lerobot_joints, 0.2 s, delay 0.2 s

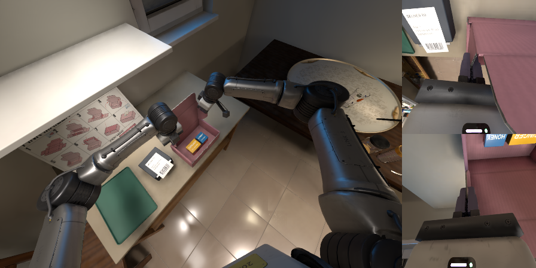R joints 84 40 -94 90 81 -67 15, 610 -200 963, 21 16 -96, -58 81 0, 2. L joints 67 14 -73 94 67 -101 94, 504 -5 964, 2 0 -100, 35 -94 1, 2. Torso joints 359. Base. Head -22 61. Camera 220 -24 1489, 44 -18 -88, -37 -93 0
{"right_j1.pos": 83.5, "right_j2.pos": 40.4, "right_j3.pos": -94.2, "right_j4.pos": 89.9, "right_j5.pos": 81.2, "right_j6.pos": -66.9, "right_j7.pos": 15.4, "right_grip.pos": 2, "left_j1.pos": 67.2, "left_j2.pos": 14.0, "left_j3.pos": -73.0, "left_j4.pos": 93.8, "left_j5.pos": 67.3, "left_j6.pos": -101.4, "left_j7.pos": 94.2, "left_grip.pos": 3, "t1.pos": 358.6, "forward.pos": 0.0, "left.pos": 0.0, "turn_left.pos": 0.0, "pan.pos": -21.9, "tilt.pos": 61.4}

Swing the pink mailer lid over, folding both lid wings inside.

{"right_j1.pos": 77.5, "right_j2.pos": 50.1, "right_j3.pos": -94.2, "right_j4.pos": 106.5, "right_j5.pos": 57.2, "right_j6.pos": -52.7, "right_j7.pos": 43.0, "right_grip.pos": 1, "left_j1.pos": 70.3, "left_j2.pos": 9.9, "left_j3.pos": -85.4, "left_j4.pos": 99.9, "left_j5.pos": 54.3, "left_j6.pos": -102.5, "left_j7.pos": 117.9, "left_grip.pos": 1, "t1.pos": 359.6, "forward.pos": 0.0, "left.pos": 0.0, "turn_left.pos": 0.0, "pan.pos": -21.9, "tilt.pos": 61.4}
